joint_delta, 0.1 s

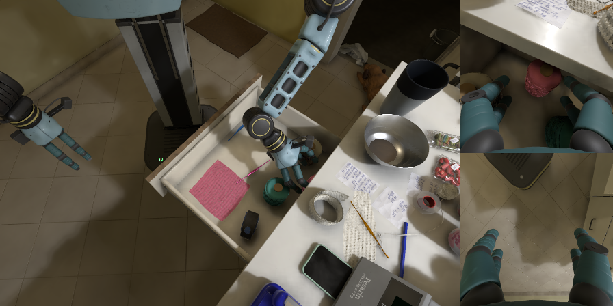R joints 98 56 -121 124 79 -67 24, 373 -200 150, 0 0 -100, 71 71 0, 112, tips 19 -66 131, 19 66 131, -19 66 131, -19 -66 131. L joints 63 62 -107 100 -163 76 52, 474 450 76, 42 64 -65, 90 -40 19, 82, tips 19 49 131, 19 -49 131, -19 -49 131, -19 49 131. Torso joints 705. Camera 708 225 726, -44 2 -90, 7 100 -1

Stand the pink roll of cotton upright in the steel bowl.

Rt500500500i500500500m500500501r500500500 L498477500439521469464501t500500500i500500500m500500500r500500500
